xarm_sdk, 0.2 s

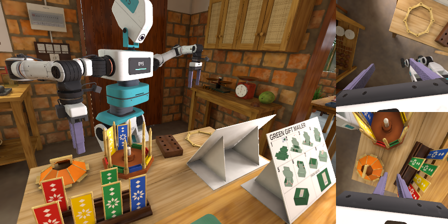R 335 -541 205, -1 1 -100, 96 -27 -1, 32. L 350 375 300, 0 0 -100, 0 -100 0, 128. Base. Camera 849 -808 538, -48 80 -35, 84 53 6
right.set_servo_cartesian([335.4, -541.0, 204.6, -179.2, -0.3, 74.4])
right.set_gripper_position(215)
left.set_servo_cartesian([349.9, 374.9, 300.0, 179.9, 0.0, 0.0])
left.set_gripper_position(850)
base.move(0.0, 0.0, 0.0)

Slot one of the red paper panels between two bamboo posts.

right.set_servo_cartesian([349.5, -586.9, 198.6, -179.9, -0.1, 66.9])
left.set_servo_cartesian([350.0, 374.9, 300.0, 180.0, 0.0, 0.0])
base.move(-0.1, 0.0, 0.0)
